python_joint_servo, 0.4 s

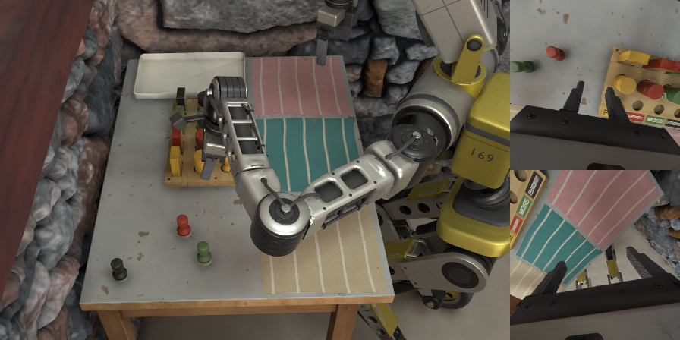R joints 147 20 -122 108 -40 73 -115, 345 -61 197, 0 0 -100, 0 -100 0, 110. L joints 100 72 -87 114 83 -96 75, 424 352 108, 22 14 -97, 56 -83 1, 40. Torso joints 235. Base. Camera -120 994 1004, 37 -57 -74, -84 -54 0
right.servo_j([2.570, 0.352, -2.125, 1.891, -0.692, 1.281, -2.012])
right.gripper.move(0.110)
left.servo_j([1.745, 1.265, -1.524, 1.996, 1.454, -1.672, 1.304])
left.gripper.move(0.040)
torso.move(0.235)
base.move(0.000, 0.000, 0.000)

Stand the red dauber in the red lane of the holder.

left.servo_j([1.721, 1.429, -1.494, 1.892, 1.431, -1.646, 1.034])
left.gripper.move(0.043)
